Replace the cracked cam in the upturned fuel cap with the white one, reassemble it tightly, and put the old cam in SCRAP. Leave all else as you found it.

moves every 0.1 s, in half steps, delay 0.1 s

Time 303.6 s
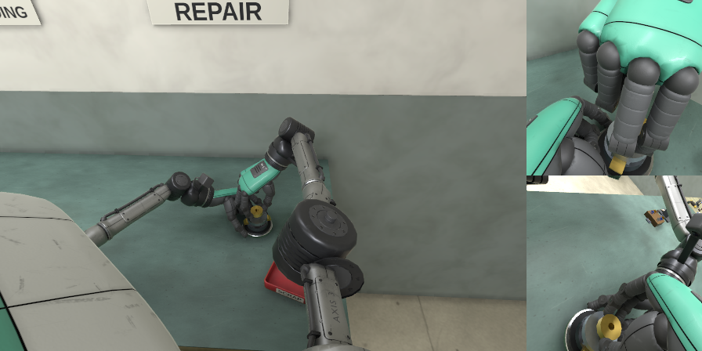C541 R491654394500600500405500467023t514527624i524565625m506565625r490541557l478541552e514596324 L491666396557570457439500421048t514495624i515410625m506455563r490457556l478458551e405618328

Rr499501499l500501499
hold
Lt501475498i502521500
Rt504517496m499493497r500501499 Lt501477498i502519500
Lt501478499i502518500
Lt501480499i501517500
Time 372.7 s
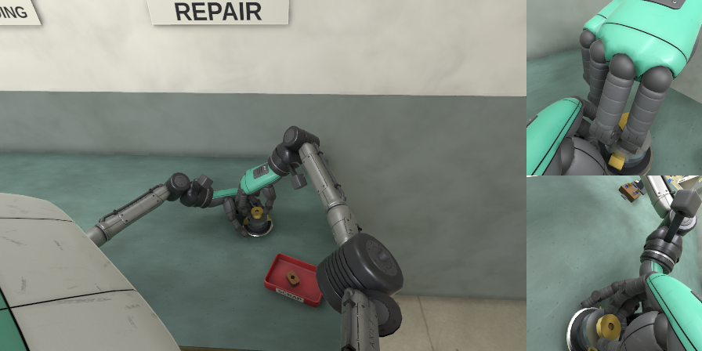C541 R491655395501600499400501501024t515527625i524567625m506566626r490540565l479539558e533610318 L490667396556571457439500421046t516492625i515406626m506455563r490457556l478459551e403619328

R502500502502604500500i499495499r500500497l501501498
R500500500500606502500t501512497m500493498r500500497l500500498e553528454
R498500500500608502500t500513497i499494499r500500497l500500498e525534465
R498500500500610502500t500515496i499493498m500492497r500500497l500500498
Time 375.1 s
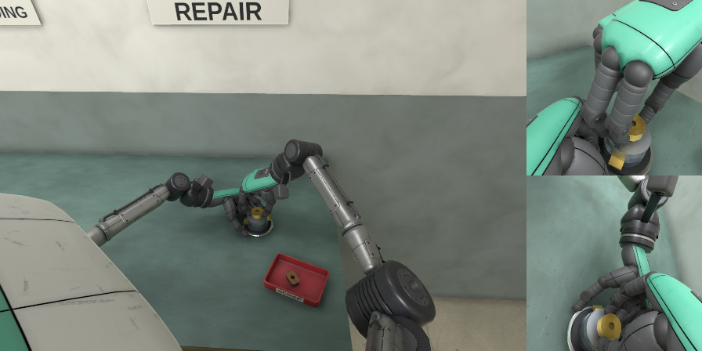C541 R491656394502600500409502541024t515527624i524567625m506567625r491540562l479540556e543616310 L491667396556571457439500421046t516492625i515406626m506455563r490457556l478459551e404619328

R498500500502610502500t501515496i499492498r499500497l500500498
R498500500500610502500l500500498
R498500500500604502500t501512497i499494498m500495498r500500498
R500500502502566500500t500504499i500499499m500498499r500500501l500500501
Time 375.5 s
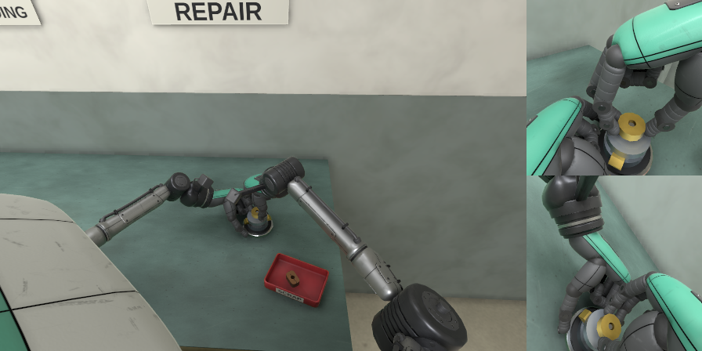C541 R491656394500600499473501596024t515527625i524566625m506567625r490540559l479540553e548621304 L491667396556571457439500421046t516492625i515406626m506455563r490457556l478459551e404619328

R500500502500514498500t501499500i500501500m500501500
R500500502498454498500t501499500i500502500
R502500500498412500500t501499500i500503501m500502500r500500501
R502498500500394500500t500498500i500503500m500503500
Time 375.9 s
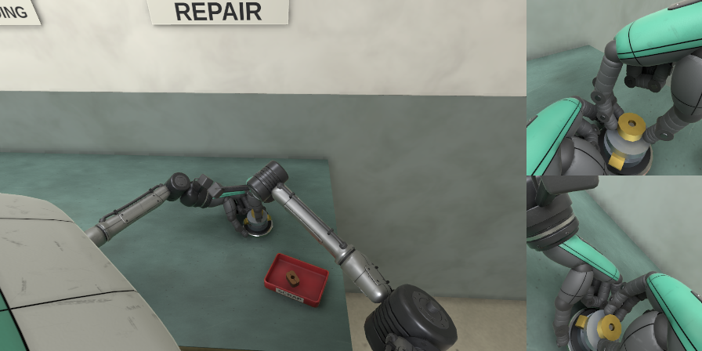C541 R491656394501600499479501598027t515525625i524567625m506568625r490540560l479540554e548621305 L491667396556571457439500421046t516492625i515406626m506455563r490457556l478459551e404619328

R502498502500392502500t500497500i500504500m500504500
R500498502500390502500m500502500r500500502l500500502
R500498502500388502500i500501500r500500503l500499503
R498498500500398502500l501499502
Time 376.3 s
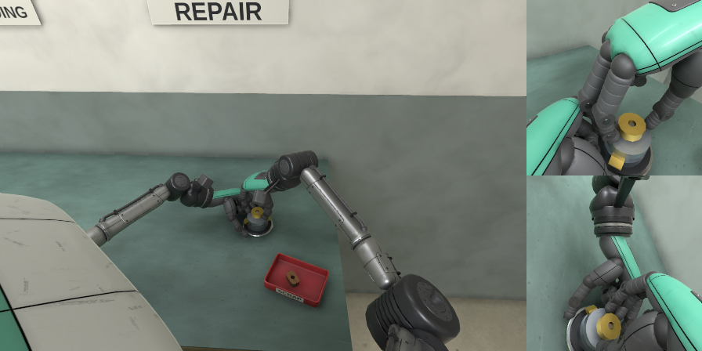C541 R491656394501600500412501547034t515523625i524572625m506571625r490540561l478540555e543615311 L491667396556571457439500421046t516492625i515406626m506455563r490457556l478459551e403619328

R498498498500410500500r500500502l500500502
R498500498500424500500r500500502l500500502
R498498498500454500500l500500502
Rr500500502
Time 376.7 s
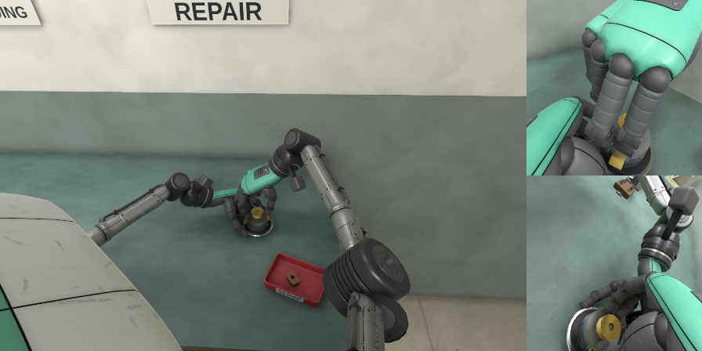C541 R491655395500600500400500492034t515522625i524571625m506571625r490540564l478539558e531608319 L491667396556571457439500421046t516492625i515406626m506455563r490457556l478459551e403619328

R504500500500498498500t500501500r500501501l500500501
hold
hold
R500500500500504500500t500504500i500496500m500497500
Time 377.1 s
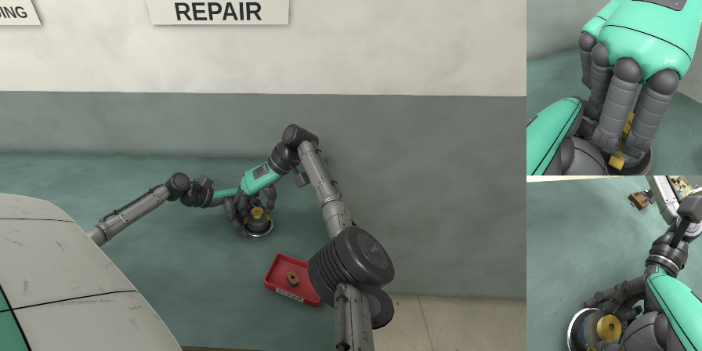C541 R491655394500600500401500485033t516523625i524571625m506571625r490540566l478539559e527606320 L491667396556571457439500421046t516492625i515406626m506455563r490457556l478459551e403619328

R500500500500512500500t499506500i500495500m500495500
R502502502500540500500i499495500m500495500
R502500502500570500500t500500499i499495500m500495500
R502500500502588500500i500499500m500495500e590544447
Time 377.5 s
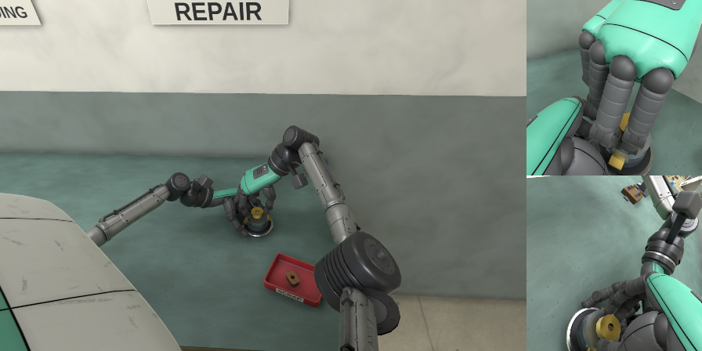C541 R491656395501600500400501497026t515526625i524567625m506567625r490540566l478539559e532609318 L490667396556571457439500421046t516492625i515406626m506455563r490457556l478459551e404619328

R502500500502598500500t501506499i500497499m500498499
R500500498500606502500t501513497i499495498m500497498r500500498l501501498
R500500498500608502500t501517496i498492498m500494497r500500497e535536459
R498500500502608502500l501501497
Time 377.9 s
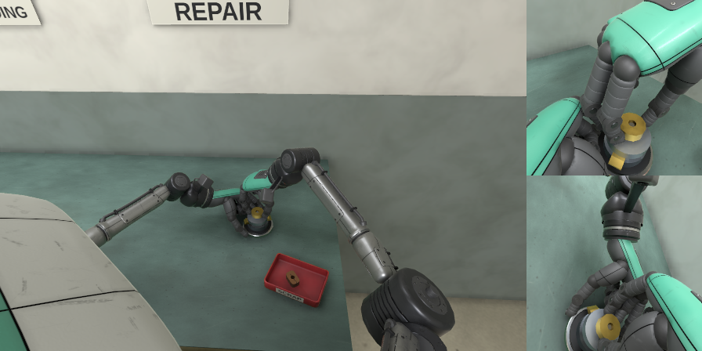C541 R491656394501600499427501569024t514527624i524566625m506566625r490540565l479539558e549619305 L491667396556571457439500421046t516492625i515406626m506455563r490457556l478459551e404619328

R498500500502610500500r500500497
R498500500502598500500t502509498i499495499m500495498r500500499
R498500502500556500500t501502500i500499500m500499500r500500501l500500501
R498500502500502500500t500499500i500501500m500501500
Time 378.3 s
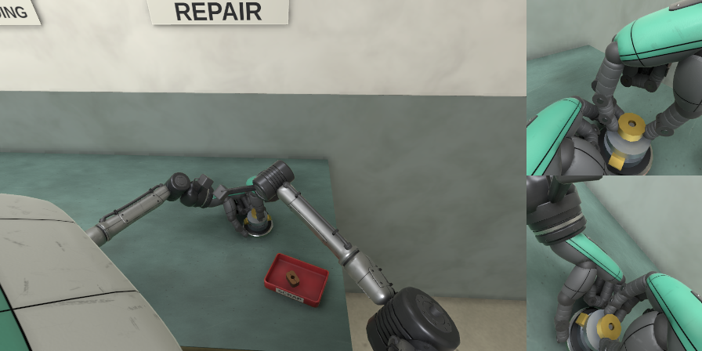C541 R491656394500600500484500599024t513527624i524566626m507566625r491540562l479540556e548622304 L491667396556571457439500421046t516492625i515406626m506455563r490457556l478459551e403619328

R500500500498446498500t501499500i500502500m500502500
R502500500498408498500t501499500i500503500m500503500
R502500502498392500500t500498500i500503500m500503500
R502498502500390502500i500503500
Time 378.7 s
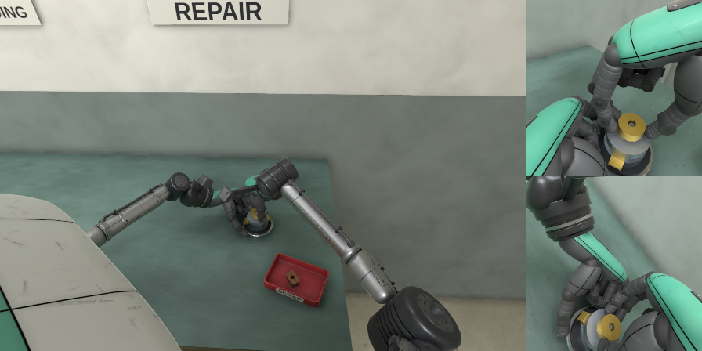C541 R491656394502600499458501591028t514525624i524568626m507568625r491540563l479540557e549621304 L491667396556571457439500421046t516492625i515406626m506455563r490457556l478459551e403619328

R500498502500390502500m500502500l500500501
R498498500500390502500t501504500i500495500m500496500r500500503l500499502
R498498500498400502500t501506500m500495500l500499502
R498498500500412500500i500494500m500495500
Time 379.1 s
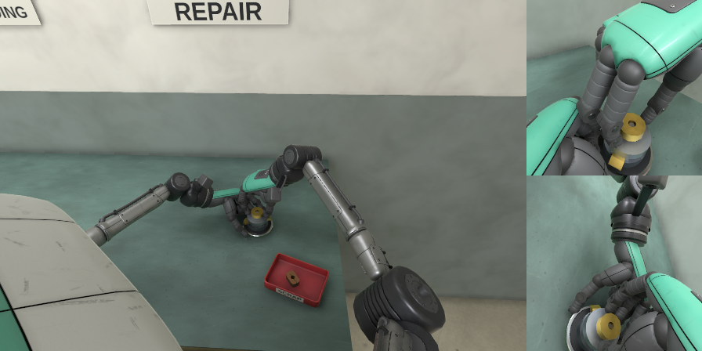C541 R491656395501600500403501525028t514525624i524568626m507568625r491540565l479539559e538613314 L491667396556571457439500421046t516492625i515406626m506455563r490457556l478459551e403619328

R498498498500430500500t500501500i500498500m500499500
Rt500507498i499496499m500498499r499500499
R502500498500506498500t501513497i499494498m500495498r500500497l501500497
R504502500500550498500t501517495i499493497m499494497
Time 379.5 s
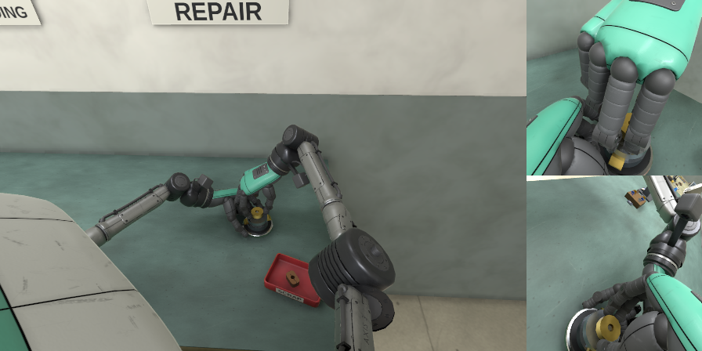C541 R491655395500600500401500487027t515524625i524566626m507566626r490540566l479539559e528607320 L490667396556571457439500421046t516492625i515406626m506455563r490457556l478459551e403619328

R504500502502576500500i499494498r500500497
R504500502502594500500t501516496i499493499m499493498r500500497l501500497
R502498500502604500500i499492498e576532446
R500498500502610502500r500500497
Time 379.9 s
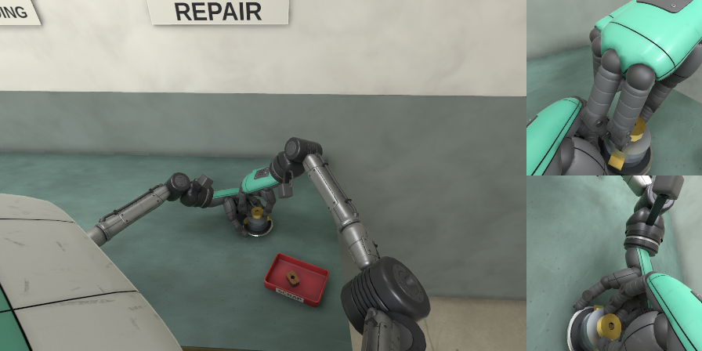C541 R491656395501600500406501533024t515527624i524566625m506566625r490540562l479539556e541616312 L491667396556571457439500421046t516491625i515406626m506455563r490457556l478459551e403619328

R498500500502610502500r500500497l500500498
R498500500500610502500
R498500500500610500500t502514496l500500498
R498500502502582500500t501507499i499497500m500497499l501500500
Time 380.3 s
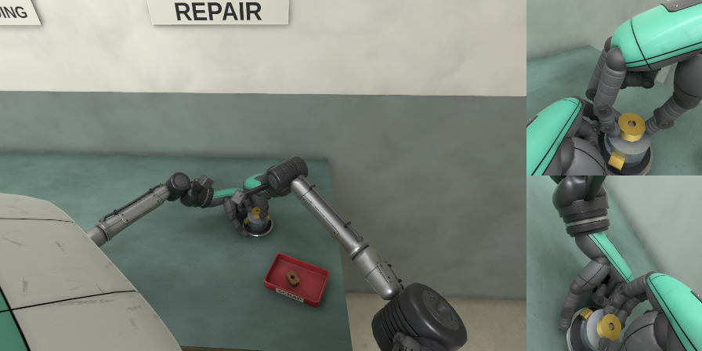C541 R491656394501600500457501590023t514527624i525565625m506565625r491540559l479539553e550620304 L491667396556571457439500421046t516491625i515406626m506455563r490457556l478459551e404619328

Rt501500500i500501500m501500500r500500501l500500501
R500500500498478500500t501499500m500501500
R502500500498426500500t501499500i500503500m500502500l500500501
R502498500498398500500t500499500i500503500m500503500
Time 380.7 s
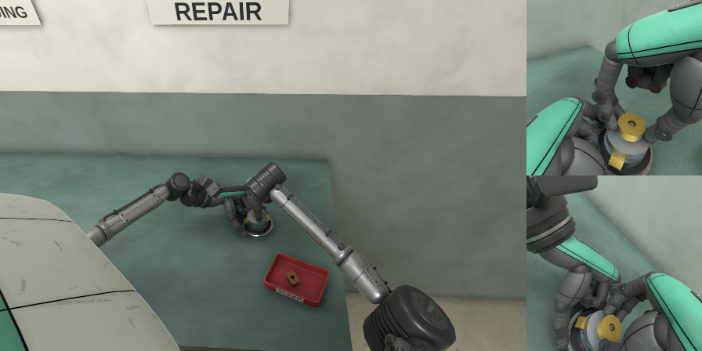C541 R491656394501600500477501597027t514525625i525567625m506567626r491540560l479539554e549621304 L490667396556571457439500421046t516492625i515406626m506455563r490457556l478459551e404619328

R502498502500392500500t500497500i500503500m500504500
R500498502500390500500i500503500
R500498500500388502500t501498500r500500502l500500502
R498498500498394502500t501507500i499494500m501495500r499500506l500500506
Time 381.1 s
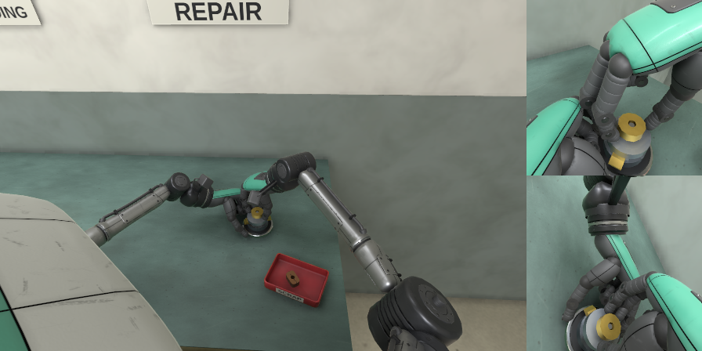C541 R491656394502600500415501553033t514522625i525570626m506570626r491540560l479539554e545616310 L491667396556571457439500421046t516492625i515406626m506455563r490457556l478459551e404619328

R498500500500406500500t501507500i499494500
R498500500500416500500i499494500m500494500
R500498498500444500500t500501500i500499500m500494500
R500498498500480500500t500506499i500496499m500498499
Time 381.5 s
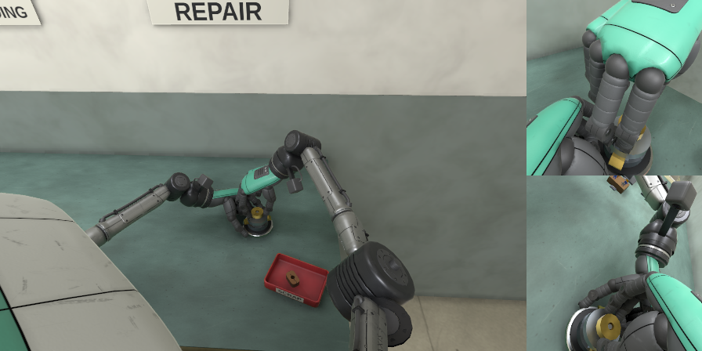C541 R491656395500600500400500491026t516525625i524567626m506566626r490540566l479539560e529607320 L491667396556571457439500421046t516492625i515406626m506455563r490457556l478459551e404619328

R504500500500524498500t500513497i499494498m500497498r500501498l500500498
R504502500500562498500t500516496i499493498m500497497r500500497l501500497
R504500500500584500500t500513497i499494499e592548447
R502500500502596502500t501512497i499493498m500494498r500500497l501501497
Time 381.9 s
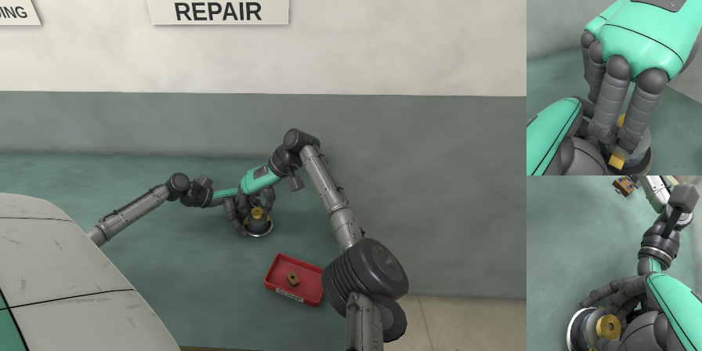C541 R491656395501600500400501507024t515527625i524566626m506566625r490540564l479539558e535611316 L490667396556571457439500421046t516492625i515406626m506455563r490457556l478459551e404619328

R500500500502604500500t502514496i499492498m499493498r500500497
R498500500502608500500t502515496i498491498m499492498l500500498e541532457
R498500500502608502500r500501497l500500498
R498500500500610502500i498492498l500500498
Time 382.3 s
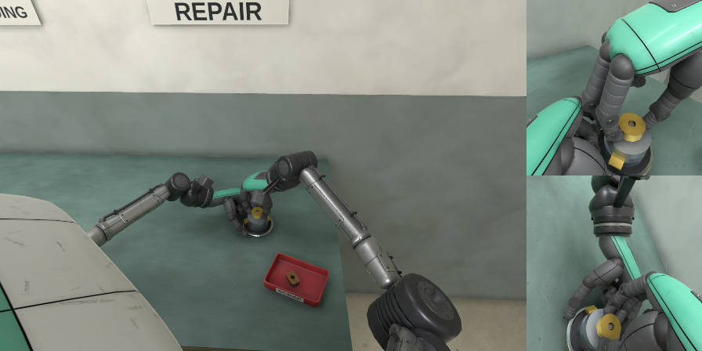C541 R491656394502600500430501571023t515527625i524566626m506565625r490540561l479540555e549618306 L491667396556571457439500421046t516492625i515406626m506455563r490457556l478459551e403619328

R500500500500606502500t502513497i499494498m500495498r500500498
R498500502502570500500t501505499i500497499m500498499r500499500l501500500
R498500502500526498500t500499500i500501500m500501500r500499502l500500501
R500500500498502498500t500499500
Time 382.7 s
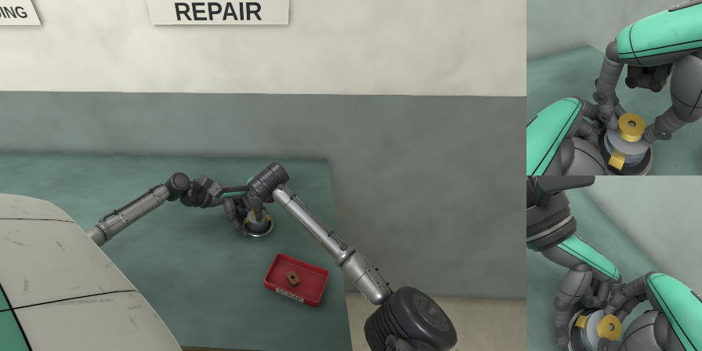C541 R491656394500600501490500600024t514526625i524566626m506565625r490540559l479540553e547622305 L491667396556571457439500421046t516491625i515406626m506455563r490457556l478459551e403619328

Rt501499500i500503500m500502500l500500501
R500500500500498500500t501499500i500503500m500503500
Rt501496500i500505500m500505500l501500501
Ri500503500r500500502l500500502
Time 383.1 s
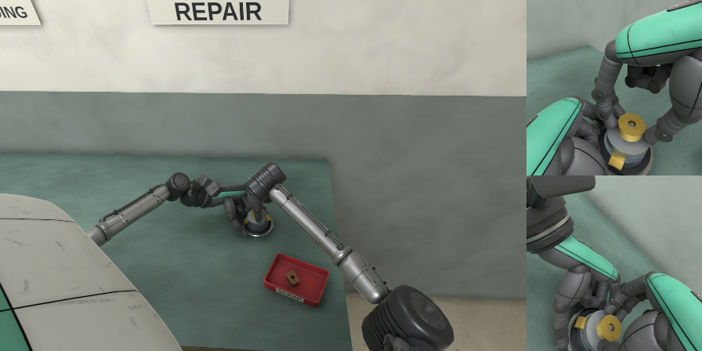C541 R491656394501600500491500600029t514524625i524568626m506567626r490540561l478540555e547622305 L491667396556571457439500421046t516492625i515406626m506455563r490457556l478459551e403619328

Rt501498500m500502500r500501504l500500503
Rt500501500
R500500498500496500500r500500502
R500498498500488500500r500500502l500500501
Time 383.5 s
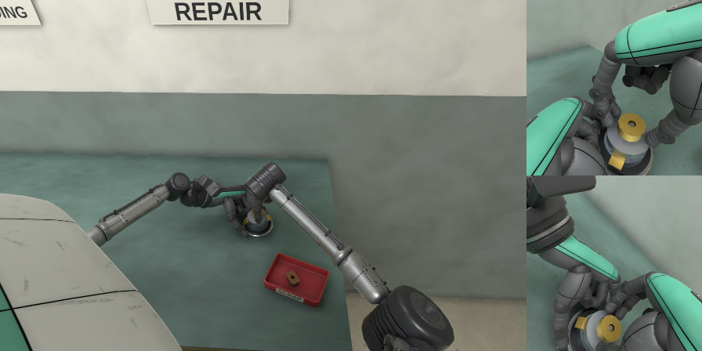C541 R491656394501600500491500600035t515521625i524571626m506571626r490541564l478540557e547622305 L491667396556571457439500421046t516492625i515406626m506455563r490457556l478459551e403619328

R502498498498454500500l500500501
R502498500498418500500
R502498502500396500500l501500501
R502498502500390500500
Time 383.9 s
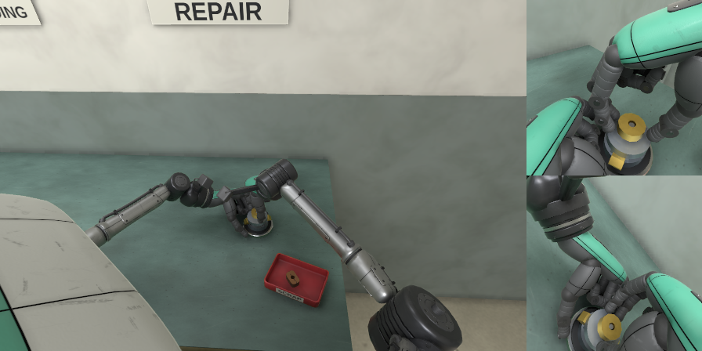C541 R491656394501600499460502592034t515523625i524571626m506571626r490540566l478540559e549621304 L491667396556571457439500421046t516492625i515406626m506455563r490457556l478459551e403619328

R500498502500388502500l501499501
R500498502500390502500
R498498500500398502500
R498498500500410500500
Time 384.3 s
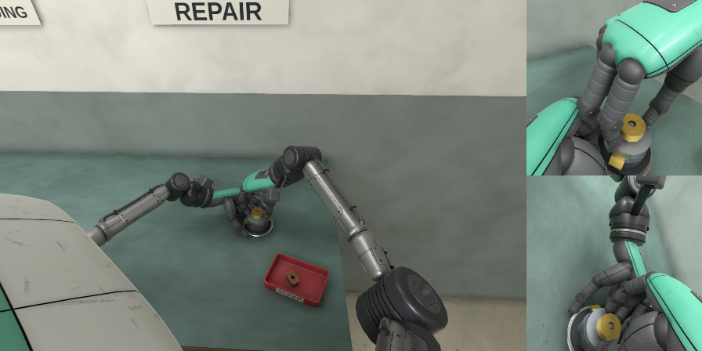C541 R492656394501600499407501537034t515523625i524571626m506571626r490540566l479539560e543616311 L491667396556571457439500421046t516492625i515406626m506455563r490457556l478459551e403619328

R498498498500426500500
R500500498500456500500
hold
hold
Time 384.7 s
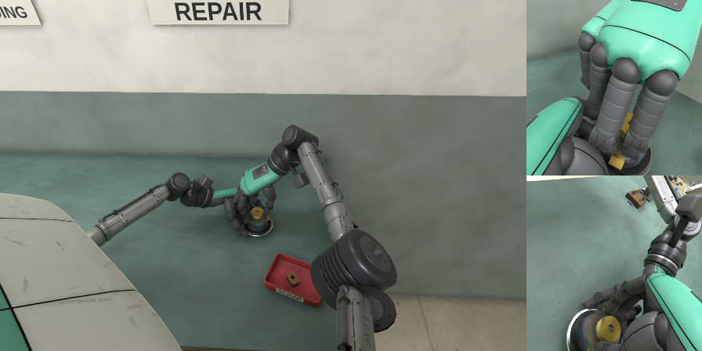C541 R491656394500600500401500485034t515523625i524571626m506571626r490540566l479539560e527606320 L490667396556571457439500421046t516492625i515406626m506455563r490457556l478459551e403619328

hold
R500500502500502500500t500506500i500495500m501495500
R500498502500506500500t500507500i500494500
R500498500500510500500i500494500m500494500
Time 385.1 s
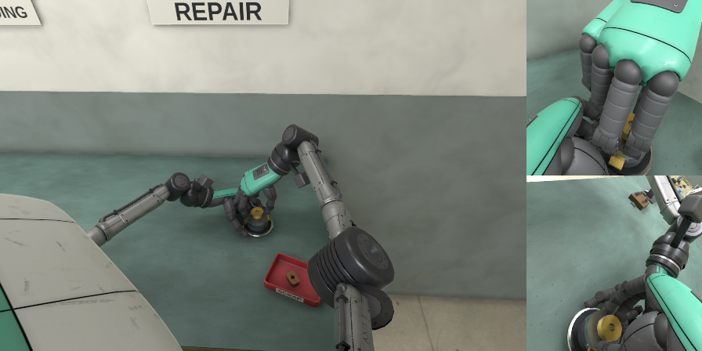C541 R491656394500600500401500486029t515525625i524569626m506569626r490540566l479539560e528607320 L491667396556571457439500421046t516492625i515406626m506455563r490457556l478459551e403619328

R500500500500514500500t500501500i500494500m500494500
R502500500500524500500t501509498i499496499m500496499
R502500502500534500500t503522493i498490497m499491496r500500498l500500498
R502500500500544500500t504535486i497485494m499486493r500500497l500500497
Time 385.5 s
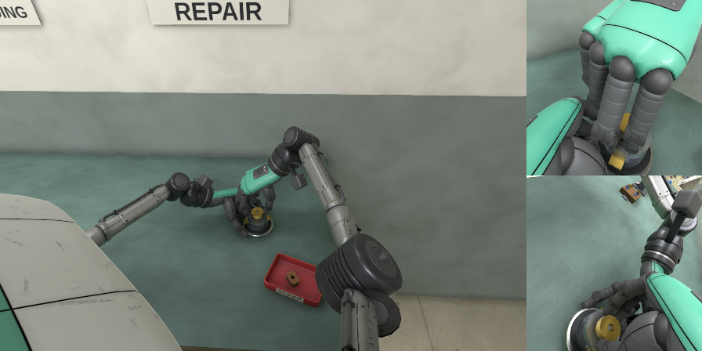C541 R491656395501600500400501496025t514525625i524565626m507565626r490540566l479539560e531609318 L491667396556571457439500421046t516491625i515406626m506455563r490457556l478459551e403619328

R500498500502552500500t505536485i497482494m499484492l501500497
R500498500502556500500i497481493m499484492r500500497l501501497
R500498502500556502500r500500497e545516469
R500498502500554502500m500484493l500500498
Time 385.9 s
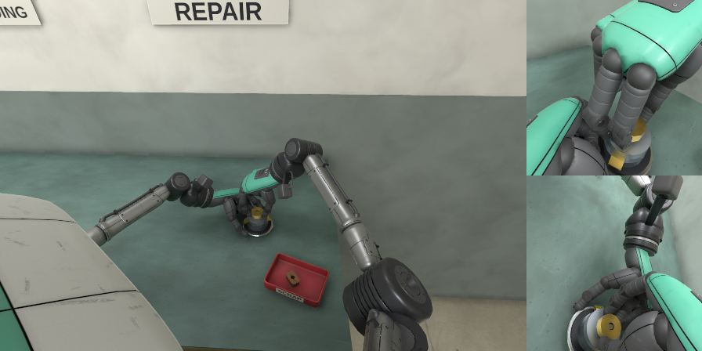C541 R491656394501600500406501535022t515528625i524565626m505565625r490540562l479539556e544616310 L491667396556571457439500421046t516492625i515406626m506455563r490457556l478459551e403619328

R500498500500554500500r500500497l500500498
R500498500502556500500
R500498500502556500500r500501497l500501498
R500498502500556500500
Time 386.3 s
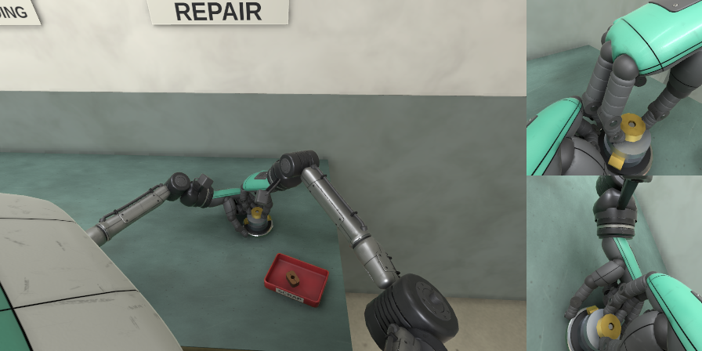C541 R491656394501600500424501565022t514528625i525565625m507565625r490540559l479540554e548618306 L491667396556571457439500421046t515491625i515406626m506455563r490457556l478459551e404619328

R500498502500556500500
R500498500500556500500i497482494r499501498l500501499
R500498500500556500500 Lt502475497
R500498502500556500500t510535485m498483492l500501499
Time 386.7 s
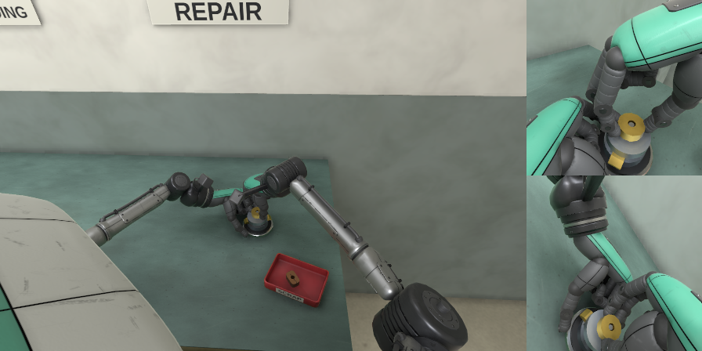C541 R491656394501600500459500591022t510528624i525564625m507566626r490541557l479541552e550620304 L491667396556571457439500421046t515491625i515406626m506455563r490457556l478459551e404619328

R502498500500554500500
R502498500500534500500t514535485i496484494m499482492r500502499
R502498502500514500500
Rt516535486
